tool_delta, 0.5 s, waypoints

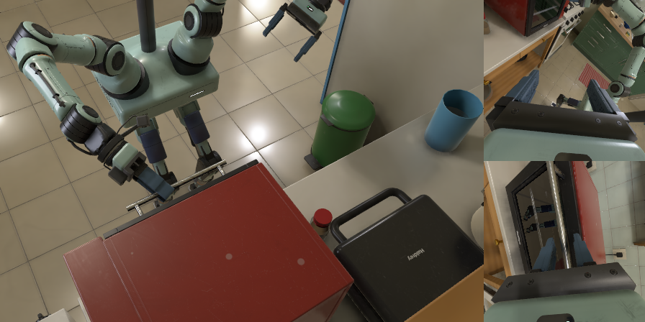R -134 836 515, 78 42 -47, 24 -89 -39, 36. L 133 792 947, -62 53 -58, -78 -33 53, 94. Camera 1072, 3 81 58, 100 -3 0

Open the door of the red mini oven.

R501499500500500500464 L500500500
